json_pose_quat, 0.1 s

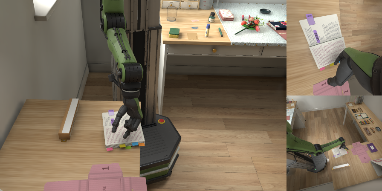R 560 -290 69, 47 -63 -61, -12 64 -76, 33, tips 15 14 124, 15 79 125, 6 44 74, -10 40 66. Base. Camera 1324 -504 827, -75 29 -60, 34 94 3
{"arm": {"position": [0.560, -0.290, 0.069], "rotation": [0.198, -0.158, 0.884, -0.392], "gripper": 0.033, "thumb": [0.015, 0.014, 0.124], "index": [0.015, 0.079, 0.125], "middle": [0.006, 0.044, 0.074], "ring": [-0.010, 0.040, 0.066]}, "base": [0.000, 0.000, 0.000]}

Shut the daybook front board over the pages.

{"arm": {"position": [0.563, -0.261, 0.064], "rotation": [0.196, -0.009, 0.911, -0.362], "middle": [0.006, 0.044, 0.073]}}
